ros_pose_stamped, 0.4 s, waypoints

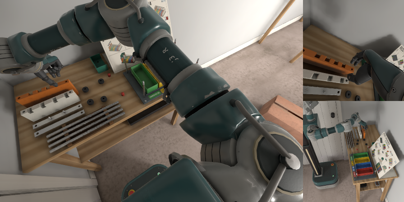R 632 107 138, -2 -2 -100, 96 -26 -1, 36, tips 15 21 125, 24 72 126, 6 73 125, -10 40 66, -21 39 60. Base. Head -32 59. Camera 112 -37 563, 44 -28 -85, -53 -85 0
pose: {position: {x: 0.6319, y: 0.1072, z: 0.1382}, orientation: {x: 0.794, y: 0.607, z: -0.013, w: 0.004}}
gripper: {position: 0.0363}
thumb: {thumb_x: 0.0146, thumb_y: 0.0212, thumb_z: 0.1248}
index: {index_x: 0.0242, index_y: 0.0724, index_z: 0.1256}
middle: {middle_x: 0.0064, middle_y: 0.0726, middle_z: 0.1252}
ring: {ring_x: -0.0095, ring_y: 0.0400, ring_z: 0.0657}
little: {little_x: -0.0214, little_y: 0.0392, little_z: 0.0597}
base: {forward: 0.0000, left: 0.0000, turn_left: 0.000}
head: {pan: -0.559, tilt: 1.022}

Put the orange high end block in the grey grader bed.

pose: {position: {x: 0.6511, y: 0.1790, z: 0.1258}, orientation: {x: 0.732, y: 0.681, z: 0.000, w: 0.000}}
gripper: {position: 0.0361}
thumb: {thumb_x: 0.0147, thumb_y: 0.0218, thumb_z: 0.1248}
index: {index_x: 0.0242, index_y: 0.0716, index_z: 0.1256}
middle: {middle_x: 0.0064, middle_y: 0.0727, middle_z: 0.1252}
ring: {ring_x: -0.0095, ring_y: 0.0402, ring_z: 0.0655}
little: {little_x: -0.0212, little_y: 0.0392, little_z: 0.0598}
base: {forward: 0.0001, left: 0.0001, turn_left: 0.001}
